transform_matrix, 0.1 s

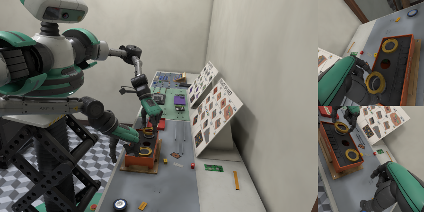R 406 -209 930, 0 0 -100, 77 64 0, 40, tips 15 8 125, 15 84 126, 6 43 74, -10 40 66, -21 39 60. L 423 65 892, 1 -1 -100, -77 64 -1, 36, tips 16 -11 124, 15 -79 126, 7 -45 63, -11 -43 56, -22 -42 51. Base. Camera 598 -772 1347, -15 92 -37, 98 18 5
right matrix: -0.642 0.767 0.002 0.406 0.767 0.642 0.003 -0.209 0.001 0.004 -1.000 0.930; gripper: 0.040; thumb: 0.015 0.008 0.125; index: 0.015 0.084 0.126; middle: 0.006 0.043 0.074; ring: -0.010 0.040 0.066; little: -0.021 0.039 0.060
left matrix: -0.636 -0.772 0.005 0.423 -0.772 0.636 -0.007 0.065 0.002 -0.008 -1.000 0.892; gripper: 0.036; thumb: 0.016 -0.011 0.124; index: 0.015 -0.079 0.126; middle: 0.007 -0.045 0.063; ring: -0.011 -0.043 0.056; little: -0.022 -0.042 0.051
base: 0.000 0.000 0.000

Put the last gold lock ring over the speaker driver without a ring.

right matrix: -0.642 0.767 0.003 0.405 0.767 0.642 0.003 -0.209 0.000 0.004 -1.000 0.930; thumb: 0.014 0.009 0.125; ring: -0.010 0.041 0.066
left matrix: -0.635 -0.773 0.008 0.423 -0.773 0.635 -0.010 0.066 0.003 -0.013 -1.000 0.887; gripper: 0.021; thumb: 0.017 -0.024 0.123; index: 0.016 -0.067 0.124
